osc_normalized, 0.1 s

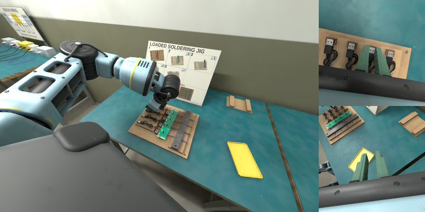R 579 -225 218, 20 74 -65, 97 -26 0, 17. L 483 321 37, -9 53 -84, 98 18 1, 13. Base. Head 36 45. Camera 205 48 448, 57 41 -71, 59 -81 0

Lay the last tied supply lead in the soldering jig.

[0.000, 0.000, 0.000, 0.000, 0.000, 0.000, 0.70, 0.000, 0.000, 0.000, 0.000, 0.000, 0.000, 1.00, 0.000, 0.000, 0.000, 0.000, 0.000]
